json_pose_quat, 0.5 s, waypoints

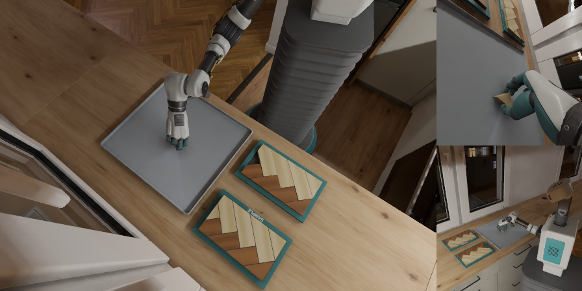R 541 -454 22, 15 -26 -95, 89 45 2, 27, tips 15 24 124, 24 65 126, 6 67 125, -10 40 66, -21 39 60. Base. Camera 883 -207 851, -39 -11 -91, -24 97 -1
{"arm": {"position": [0.541, -0.454, 0.022], "rotation": [0.133, 0.517, 0.842, -0.072], "gripper": 0.027, "thumb": [0.015, 0.024, 0.124], "index": [0.024, 0.065, 0.126], "middle": [0.006, 0.067, 0.125], "ring": [-0.010, 0.040, 0.066], "little": [-0.021, 0.039, 0.060]}, "base": [0.000, 0.000, 0.000]}

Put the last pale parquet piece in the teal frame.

{"arm": {"gripper": 0.009, "thumb": [0.016, 0.033, 0.123], "index": [0.023, 0.059, 0.125], "middle": [0.006, 0.063, 0.124], "ring": [-0.010, 0.040, 0.063], "little": [-0.021, 0.039, 0.057]}}
